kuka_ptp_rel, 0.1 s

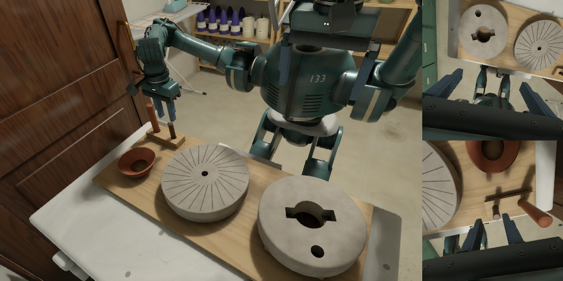R joints 146 62 -125 108 117 -98 39, 387 -319 147, 0 -1 -100, 1 -100 1, 38. L joints 160 8 -136 62 -20 107 -145, 404 103 364, 0 0 -100, 0 -100 0, 110. Torso joints 254. Base. Camera 814 160 588, -60 -44 -67, -53 84 -8

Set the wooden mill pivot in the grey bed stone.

R: PTP_REL {A1 -0.05, A2 0.86, A3 -0.18, A4 0.63, A5 -0.56, A6 0.01, A7 -0.06}
L: PTP_REL {A1 -0.01, A2 -0.05, A3 0.01, A4 -0.04, A5 0.01, A6 0.01, A7 0.02}
